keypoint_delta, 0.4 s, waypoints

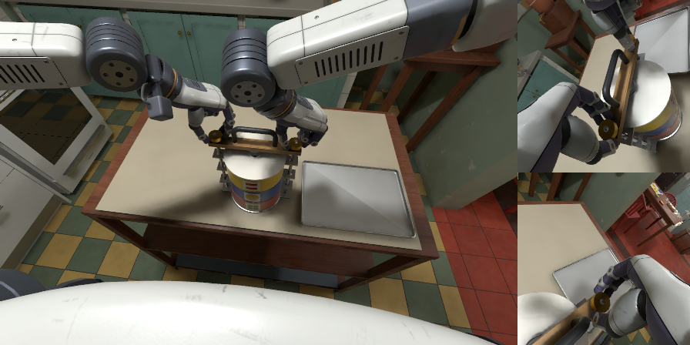R 79 360 322, 0 100 0, 93 0 36, 22, tips 14 26 124, 24 63 125, 7 65 125, -10 43 56, -22 42 51. L -95 360 344, 0 100 0, -86 0 -51, 26, tips 15 -26 125, 24 -67 125, 6 -66 125, -10 -41 57, -22 -42 51. Base. Head 7 56. Camera 602, 0 83 56, 100 0 0

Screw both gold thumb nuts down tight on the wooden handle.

R500500499491500490510500513t501492500i500509500m500508500r500498504l500499503 L501500499492500495507499505t500504499i500496500m500494500r500501508l501502506 B500500500 E501500
